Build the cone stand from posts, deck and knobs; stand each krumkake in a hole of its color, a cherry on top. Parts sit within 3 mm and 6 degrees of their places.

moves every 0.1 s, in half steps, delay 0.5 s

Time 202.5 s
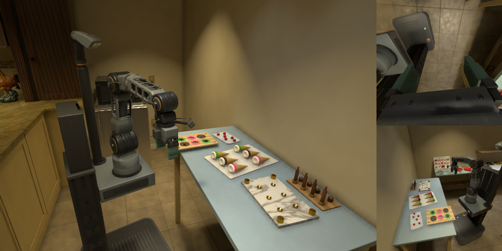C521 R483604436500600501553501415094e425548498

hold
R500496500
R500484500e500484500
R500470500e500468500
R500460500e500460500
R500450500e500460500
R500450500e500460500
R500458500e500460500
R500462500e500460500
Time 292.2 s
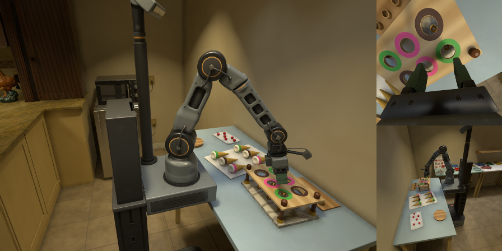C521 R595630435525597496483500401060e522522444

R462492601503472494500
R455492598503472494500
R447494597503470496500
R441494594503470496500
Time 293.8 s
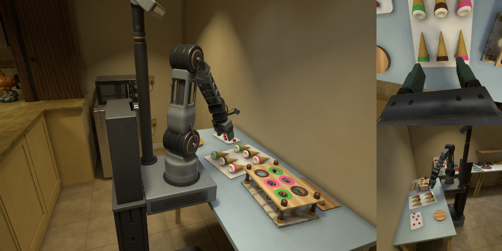C521 R551623516532591525562499421065e501518453

R398510543504478499500
R399514539504478499500
R406518534504480501500
R427522525504484501500
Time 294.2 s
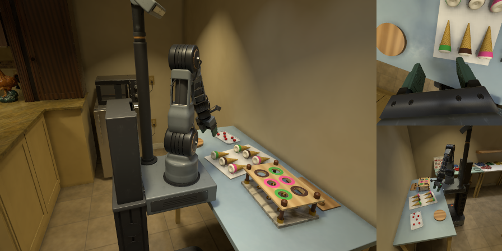C521 R530623529529590532575499434065e499518455

R451524517502490500500
R474516508
hold
hold
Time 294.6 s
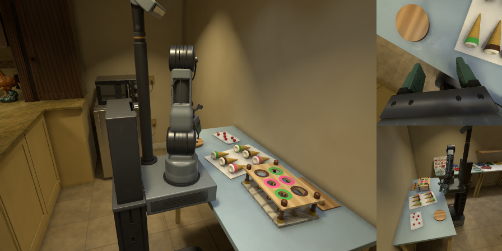C521 R508625538525588539585499448065e496519460

hold
hold
B498500494
B495500484
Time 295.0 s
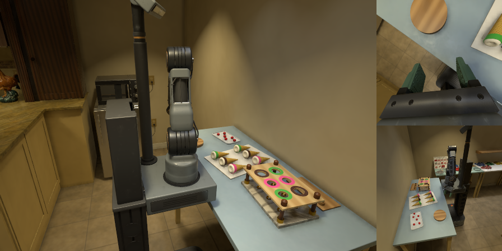C521 R496629542522588542589499454065e493520467

B492500471
R500500498 B488500460
R502500498 B485501450
B483501442
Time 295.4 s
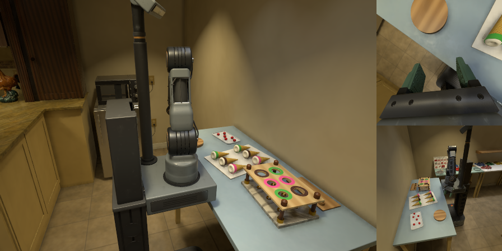C521 R496629542522588542589500454065e493520467

B481501436
B478501431
B477502426
R500500500 B477502423
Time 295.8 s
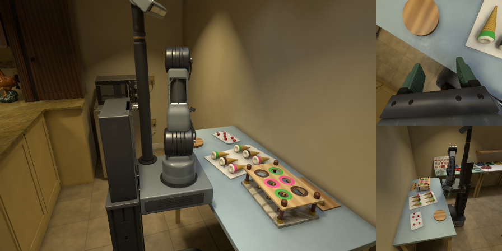C521 R502629539526588540584500446065e492520465

B477502423
B477502426
B478502429
B479502434
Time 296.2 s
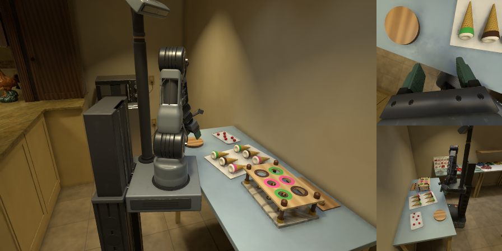C521 R512629531534588534572500430065e488520461

B481501439
B483501447
B486501456
B490501466
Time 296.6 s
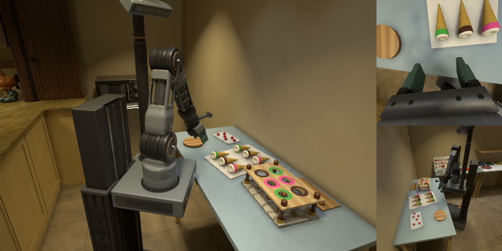C521 R522629519541588525553500415065e482520457

B493501477
R500500500 B496500488
R498500502 B503500492
B516500483
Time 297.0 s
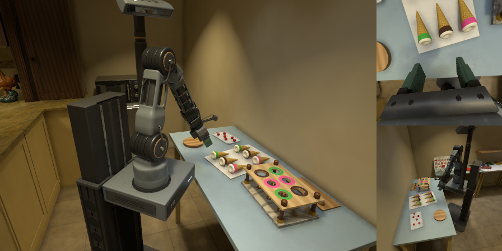C521 R527629509544588517537500407065e476520455

R504500499 B531499466
B543498449
B551497441
R501500496 B552497442
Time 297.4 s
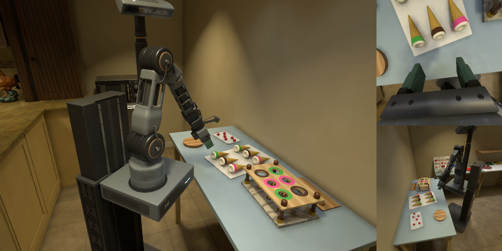C521 R528629506546588515531500405065e474520454

B547498448
B538498459
B524499474
R497498504
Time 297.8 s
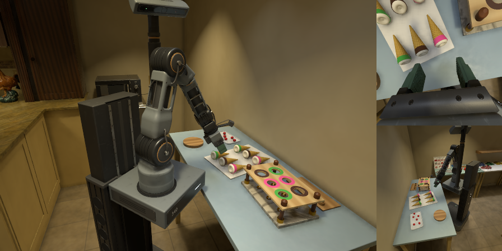C521 R547629489547588509521499402065e485520446

hold
hold
hold
hold
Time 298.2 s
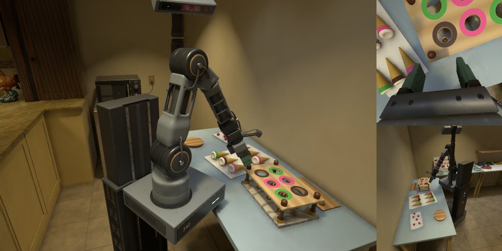C521 R570630464548588503506500400065e502520430

R498500502
hold
hold
hold
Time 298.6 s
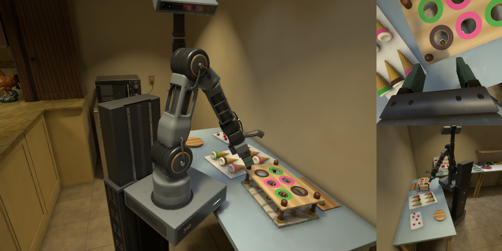C521 R570629463548588502506500400065e504520428

hold
B500500493
B500500477
B500500459
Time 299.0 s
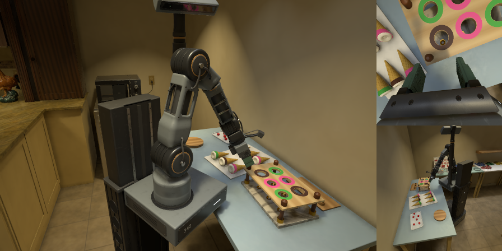C521 R570629464548588502506500400065e504520428

R500500498 B500500449
R500500498 B500500451
B500500463
B500500482
R500500502
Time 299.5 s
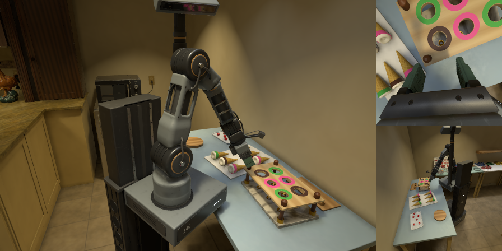C521 R571629461548588501503500400065e504520427

hold
hold
hold
hold
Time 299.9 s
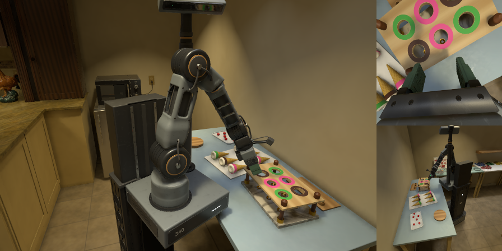C521 R575629447547588494489500401065e504520424

hold
B499500503
B495500515
B490500534
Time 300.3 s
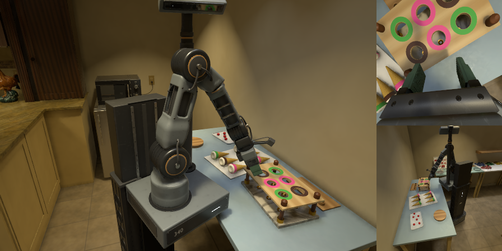C521 R575629447547588494488500401065e504520423

R497500504 B486499548
B485499551
B488499541
B493500523
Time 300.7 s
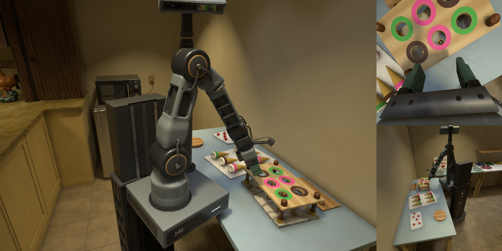C521 R575629447547588494488500401065e504520424

hold
R503500496
hold
hold
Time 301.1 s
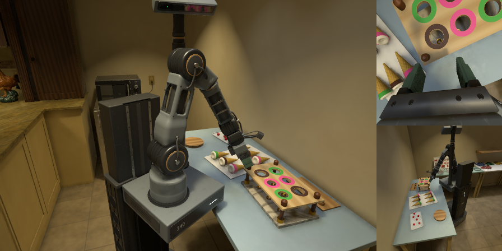C521 R567630464548588500501500400065e500520431

hold
R505496523500494500500
R510494550500488502500
R516500577500482502500
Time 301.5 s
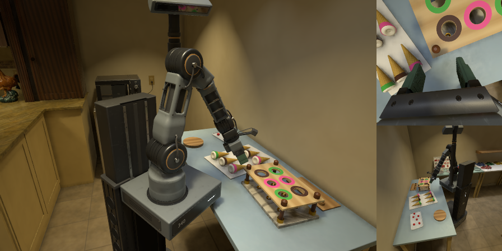C521 R565629469548588502506500400065e499520434

R520506594500478502500
R523512603500476502500
R525518603500474502500
R525522603502474502500
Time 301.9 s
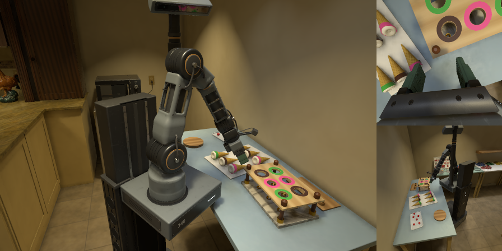C521 R565629470548588503507500400065e499520434

R525524601502476502500
R527528599500478502500
R530536596500478502500
R531544588500480500500
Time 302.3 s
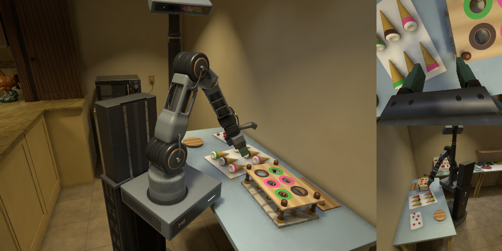C521 R569630490545589510523499403065e506524444

R531546576502484500500
R526544553502490500500
R522536530500494500500
R512520512
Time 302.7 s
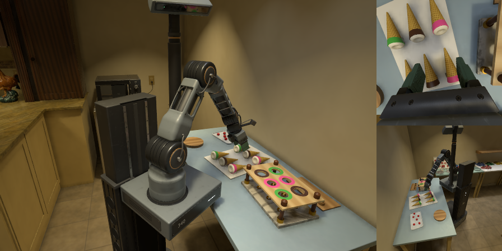C521 R575636513541590517540500408065e514533457

hold
hold
hold
hold
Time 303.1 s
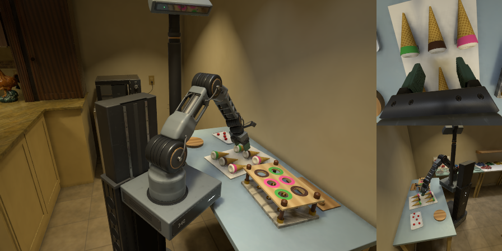C521 R581646529538590522550500414065e522546468

hold
R508520503
R517542509
R524552514
R524550514502500500495
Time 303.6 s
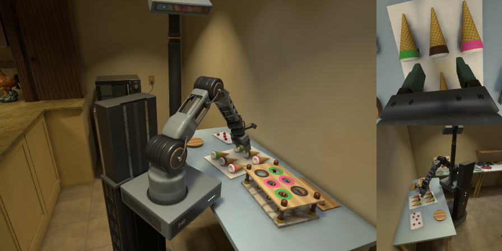C521 R583649531538590522551500414065e523548469

R519542511
R513530508
R508516503
R502504500
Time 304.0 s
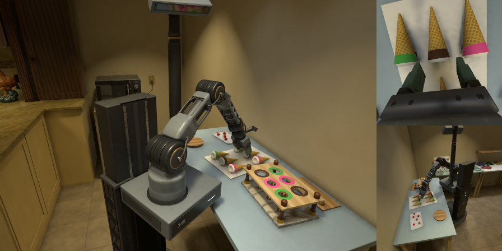C521 R585655532537590522551500414065e525552471

hold
R500498500500500500495
hold
R500500500500500500495
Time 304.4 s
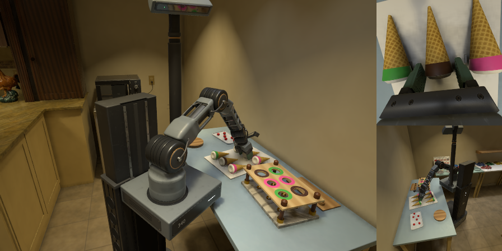C521 R589663534537590523551501414060e529561474

hold
R500500500500500500495
hold
R500500500500500500495
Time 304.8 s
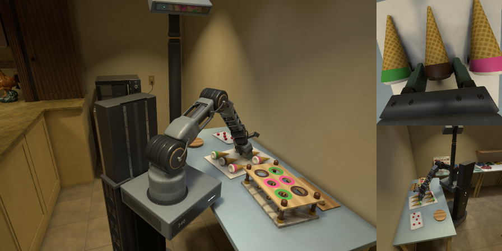C521 R589663534537590523551501414055e530562475

hold
hold
R500474498
R501446496498498500500
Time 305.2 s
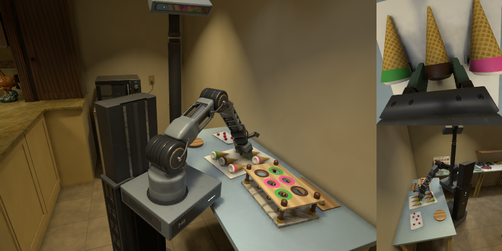C521 R589663534537590523551501414050e530562475

R502422484495496503500
R505410468495494509500
R509408453491490517500
R511414439487486520500
R515424427483482522500
R516432422480482523500
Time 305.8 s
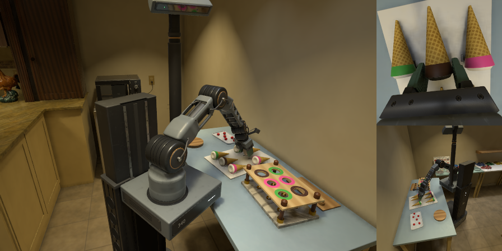C521 R589655534537590522552500415050e529558473

R517440418480482525500
R517446416478482525500
R519454414476482523500
R519460414477480521500
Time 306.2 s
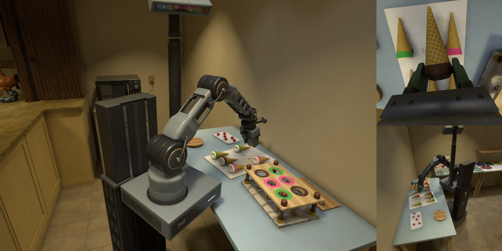C521 R592636523524595518560500420050e527546464

R519464414475480520500
R520466412473482520500
R520470412473482520500
R519472414473482520500
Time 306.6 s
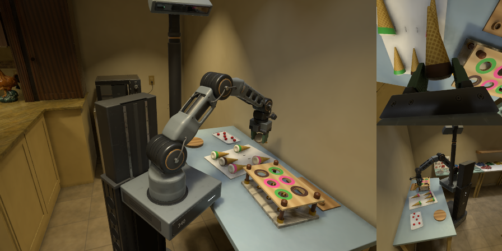C521 R595623505504600505570501429050e529542456

R520476412471482518500
R520478412471482516500
R521480414471480516500
R522482412469480516500
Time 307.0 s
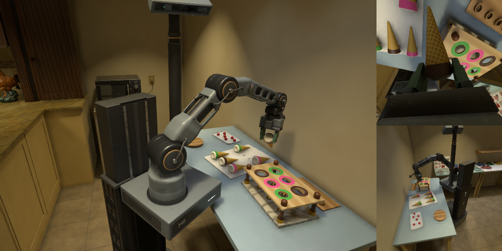C521 R600615486490598486580500440050e534544451

R522486412470482514500
R521490414470482512500
R523494415468480511500
R523498415468480509500
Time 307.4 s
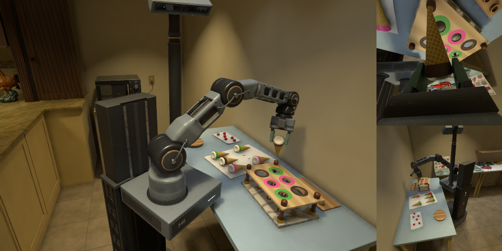C521 R604609467480591464588500452050e539547448

R523508415469482507500
R522518420470484508500
R519530444479488505500
R511534469488492502500
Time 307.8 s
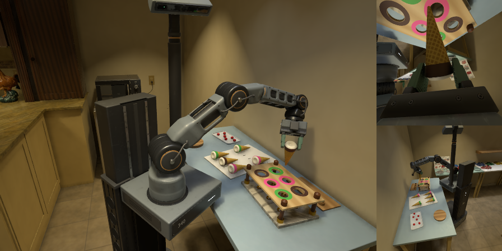C521 R609606448478579442594501466050e542550446

R504522486
R501508496498498500500
hold
hold
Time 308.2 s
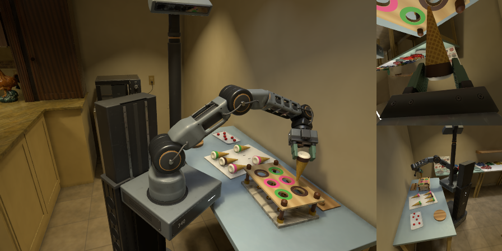C521 R614609431482563424598501478050e545552442

R500520502
R502544502
R502558502498500500500
R502560502
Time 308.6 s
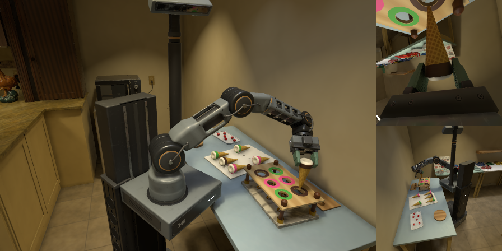C521 R615613428484560421598500481050e547554442

R500560500
R500556500
R500542500
R500528500
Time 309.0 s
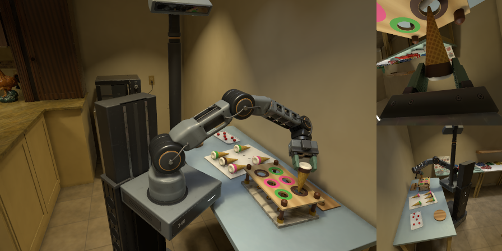C521 R615619428484560421598500481050e548556442

R500520500
R500514500
R500508500
hold
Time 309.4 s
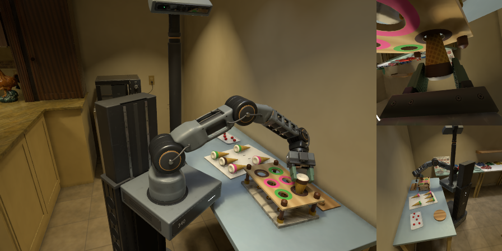C521 R615632429484559421598500481050e551563444

hold
hold
R498500500500500500511
hold
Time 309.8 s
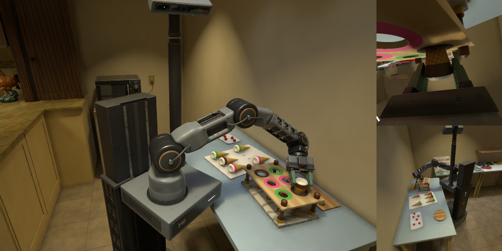C521 R615636429485559421598500481050e552565444

hold
hold
hold
hold
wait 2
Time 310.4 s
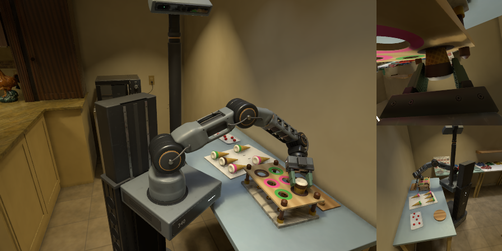C521 R615636429485559421598500481054e552565444

hold
hold
hold
hold
